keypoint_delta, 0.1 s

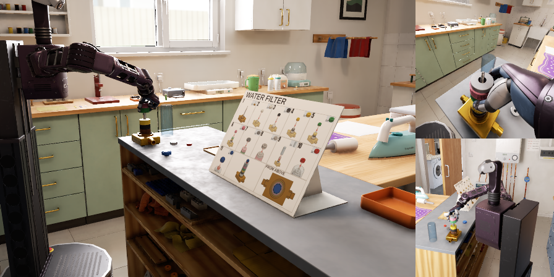R -272 268 1632, -43 82 37, 65 0 76, 41, tips 12 13 104, 20 66 105, 6 66 105, -8 33 51, -18 33 46. Base. Camera 419, 0 24 97, 100 1 0

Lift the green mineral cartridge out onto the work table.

R500470500510500512490500489t501517497i499490499m500490498r500500498l500500498 B500500500
